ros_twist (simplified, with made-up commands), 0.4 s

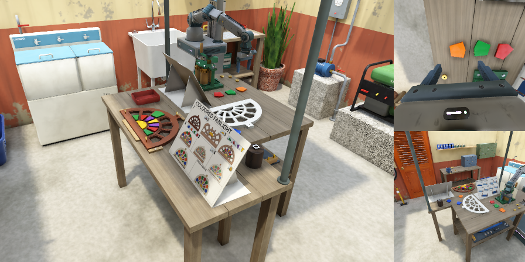R 50 677 160, 1 0 -100, 99 13 1, 89. Base. Camera 1316 2224 870, -43 -73 -53, -87 49 3

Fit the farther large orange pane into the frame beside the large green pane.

twist: {linear: {x: 0.002, y: 0.001, z: -0.198}, angular: {x: 0.00, y: 0.00, z: 0.00}}
gripper: {position: 0.089}
cmd_vel: {linear: {x: 0.000, y: 0.000}, angular: {z: 0.000}}
